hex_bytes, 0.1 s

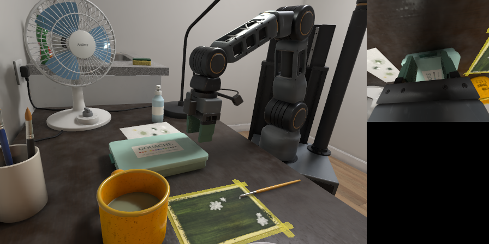R 58 234 553, -3 100 -2, 46 -1 -89, 54. Camera 298, 2 35 94, 100 -7 0

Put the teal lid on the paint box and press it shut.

6EF80080380A7587FE6C2
